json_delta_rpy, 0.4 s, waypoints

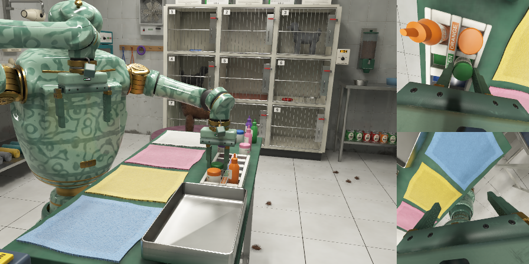R 453 -131 237, 0 0 -100, 0 -100 0, 110. L 543 267 54, 1 -1 -100, -82 -58 0, 43. Base. Camera 1302 -501 430, -72 65 -24, 66 75 3

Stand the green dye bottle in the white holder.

{"right": {"position": {"x": 0.0, "y": -0.2, "z": 0.2}}, "left": {"position": {"x": 0.0, "y": 0.0, "z": 6.0}, "rotation": {"roll": 0.5, "pitch": -0.1, "yaw": 0.2}, "grip": 0.53}, "base": {"forward": 0.1, "left": 0.1, "turn_left": 0.0}}
